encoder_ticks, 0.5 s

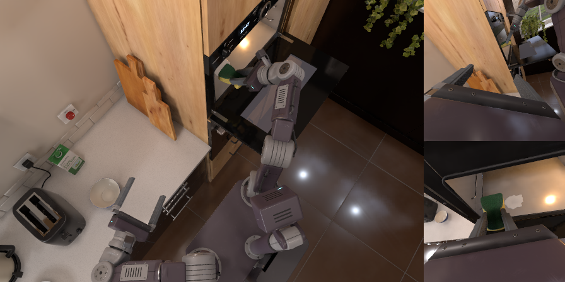R joints 64 2 83 43 78 -71, 373 -434 541, 72 5 -70, 8 -100 0, 36. L joints 40 -8 112 75 107 33, 334 104 595, 33 -93 -18, -77 -16 -62, 110. Torso joints 795. Camera 41 129 1554, 23 -28 -93, -79 -61 -1
2776,2069,2991,2535,2939,1241,36,2508,1958,3322,2897,3266,2420,110,795

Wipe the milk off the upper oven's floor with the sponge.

2619,2134,3073,2441,2612,1446,34,2508,1958,3322,2897,3266,2420,110,795
